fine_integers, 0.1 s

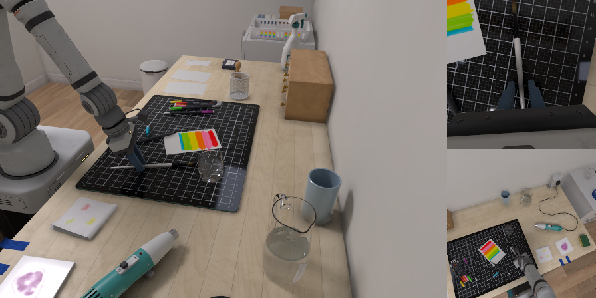R 429 15 21, 33 9 -94, 26 -96 0, 25. Camera 801 -666 590, -15 81 -57, 98 19 1
42920,1507,2075,-30260,-4079,-5324,2475

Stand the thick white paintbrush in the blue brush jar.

42915,1512,2079,-30278,-4024,-5326,0
